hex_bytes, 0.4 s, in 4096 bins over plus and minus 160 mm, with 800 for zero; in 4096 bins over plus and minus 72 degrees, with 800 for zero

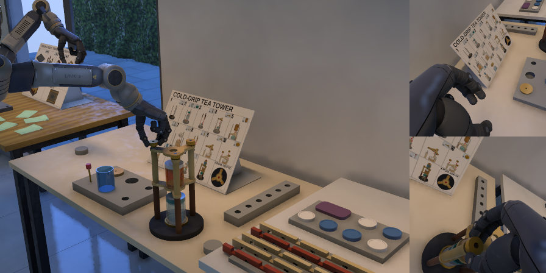R -159 505 1332, 0 100 0, 89 0 46, 20, tips 15 30 124, 24 64 125, 6 65 125, -10 43 56, -22 42 51. L -514 377 1863, 1 91 -42, -100 0 -3, 32, tips 15 -24 124, 24 -70 125, 6 -70 125, -10 -40 66, -21 -39 60. Base. Camera 772, -1 35 94, 100 2 0

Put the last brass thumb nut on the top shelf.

7F680C7FD802809C39F3A8008008008008008008008008008008008008008008007FD8047FF800800800AAE800800800800800800800800800800800800800800800800800800
